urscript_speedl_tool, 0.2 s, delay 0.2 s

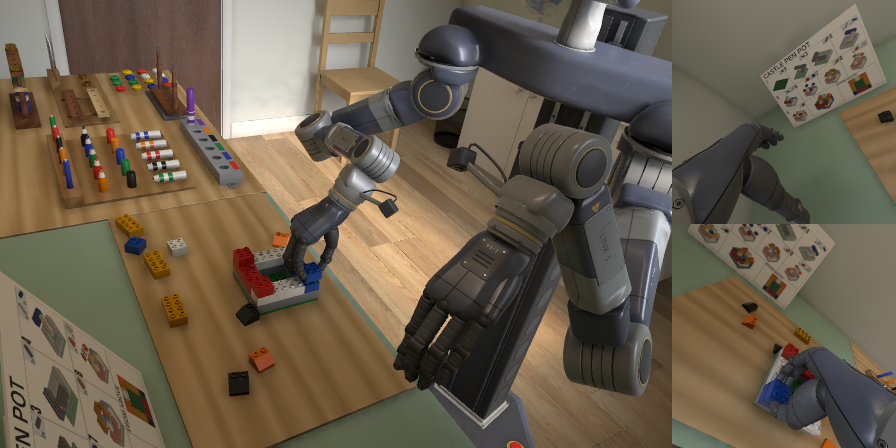R 29 635 798, 0 100 -1, -88 -1 -47, 26, tips 15 26 125, 23 67 126, 6 67 125, -10 43 56, -22 42 51. L 170 430 431, 0 100 0, 74 0 67, 96, tips 15 12 123, 21 -106 124, 4 -106 125, -13 -107 122, -28 -104 102. Base. Camera 718, 7 55 83, 99 -12 0

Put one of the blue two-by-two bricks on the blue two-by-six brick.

speedl(in_tool([-0.006, 0.001, 0.000, 0.00, 0.00, 0.00]), a=5) # right
rq_move(225) # right
set_thumb([0.005, 0.000, 0.003]) # right
set_index([0.000, 0.000, 0.000]) # right
set_middle([0.000, 0.000, 0.000]) # right
set_ring([0.000, 0.000, 0.000]) # right
set_little([0.000, 0.000, 0.000]) # right
speedl(in_tool([0.000, 0.000, 0.000, 0.00, 0.00, 0.00]), a=5) # left
rq_move(0) # left
set_thumb([0.000, 0.000, 0.000]) # left
set_index([0.000, 0.000, 0.000]) # left
set_middle([0.000, 0.000, 0.000]) # left
set_ring([0.000, 0.000, 0.000]) # left
set_little([0.000, 0.000, 0.000]) # left
set_base([0.000, 0.000, 0.00])
